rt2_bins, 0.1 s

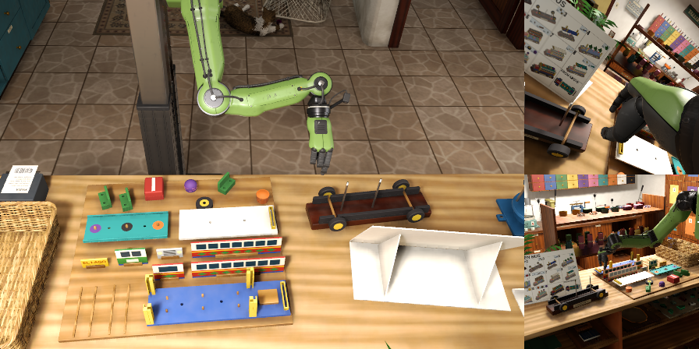R 409 -508 205, 1 -11 -99, -1 -99 11, 20, tips 15 22 124, 15 71 125, 6 43 75, -10 40 66. Base. Camera 160 -1485 1172, 6 70 -72, 100 -4 4

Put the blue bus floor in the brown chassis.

0 125 123 121 126 129 131 201 128 128 128 128 128 128 128 128 128 128 128 128 128 128 128
